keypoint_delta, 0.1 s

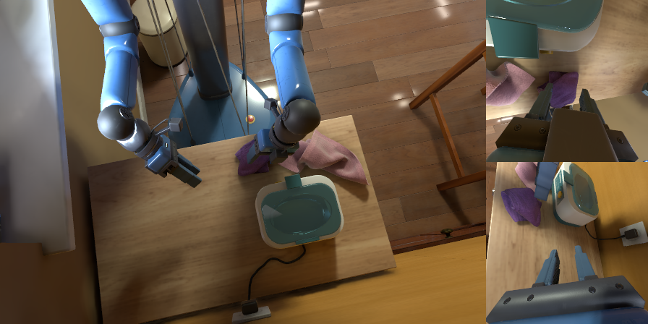R -126 831 160, 66 63 -40, 20 -67 -71, 32. L 45 880 218, -33 93 -16, -94 -34 -7, 54. Base. Camera 1151, 0 97 23, 100 0 0

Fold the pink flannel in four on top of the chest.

R550488495474525532503531542 L536503522507504517491493481 B500500500
